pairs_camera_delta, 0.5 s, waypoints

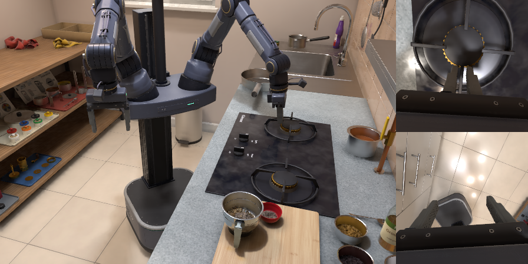R -267 -15 1017, -1 87 49, -99 6 -12, 90. L 329 -52 1318, 15 88 45, -29 47 -83, 15. Base. Camera 652, 1 -87 -49

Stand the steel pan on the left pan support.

R: position x=+0 y=+0 z=+0 | L: position x=+0 y=-4 z=-2 rotation rx=+0.0 ry=+0.1 rz=-0.1 grip=+10 | base forward=+0 left=+0 turn_left=+0.0
